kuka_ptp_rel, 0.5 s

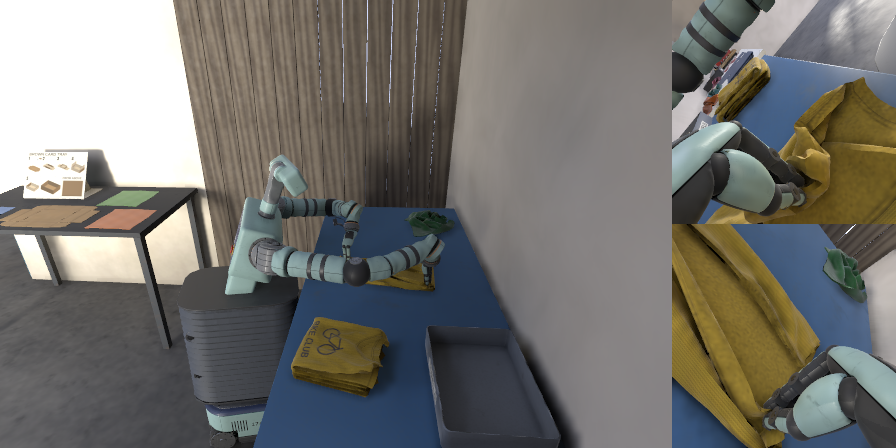R joints 99 57 -65 57 133 -85 -24, 708 -237 31, 0 -13 -99, 39 91 -12, 0, tips 11 32 105, 18 40 105, 3 41 106. L joints 90 41 -51 111 122 -82 1, 435 -49 53, -2 -9 -100, 29 95 -10, 0, tips 12 -31 105, 18 -41 105, 3 -40 105. Torso joints 91. Base. Camera 201 -1407 848, 13 90 -42, 99 -15 -2

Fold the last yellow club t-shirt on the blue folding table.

R: PTP_REL {A1 0.45, A2 -0.03, A3 -1.59, A4 -0.08, A5 0.60, A6 1.15, A7 -0.66}
L: PTP_REL {A1 -2.01, A2 1.04, A3 0.12, A4 0.45, A5 -0.43, A6 0.19, A7 -1.74}
